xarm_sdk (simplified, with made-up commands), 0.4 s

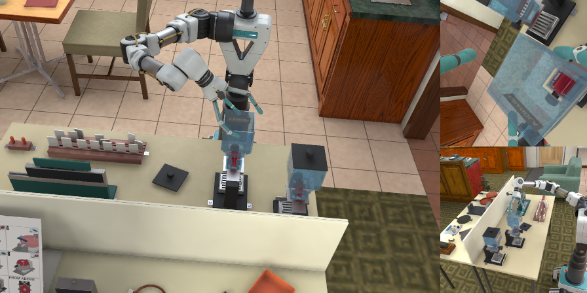R 602 46 376, -2 68 -73, 3 -73 -68, 117, tips 0 -63 199, 58 32 199, -58 32 199. Camera 1705 33 1357, -70 -4 -71, -12 99 6
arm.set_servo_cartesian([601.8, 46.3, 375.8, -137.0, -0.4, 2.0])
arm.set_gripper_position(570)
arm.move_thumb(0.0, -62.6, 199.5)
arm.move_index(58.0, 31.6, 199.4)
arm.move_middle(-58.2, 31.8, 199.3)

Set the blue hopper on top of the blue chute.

arm.set_servo_cartesian([601.0, 46.0, 362.6, -136.6, -0.8, 2.5])
arm.set_gripper_position(499)
arm.move_thumb(0.0, -62.8, 199.5)
arm.move_index(20.0, 24.7, 196.3)
arm.move_middle(-19.2, 24.8, 196.3)
